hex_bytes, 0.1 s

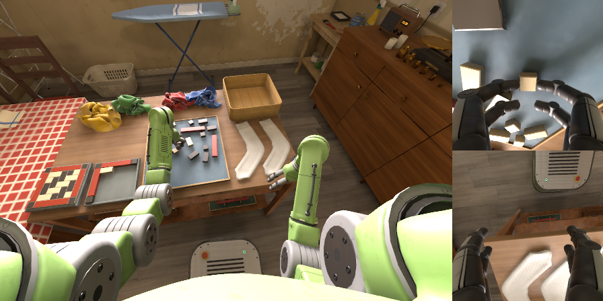R 260 671 277, 0 100 0, -100 0 -8, 126, tips 18 -74 147, 18 74 147, -18 74 147, -18 -74 147. L -271 723 487, -9 99 11, -76 0 -65, 23, tips 18 20 131, 18 -19 130, -18 -19 130, -18 19 130. Base. Camera 742, 0 84 55, 100 0 0

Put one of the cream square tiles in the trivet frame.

800800800800800800000800800800800800800800800800800800800800800800800800800D1D8008398008007BD8008008008008007F17FF800800800
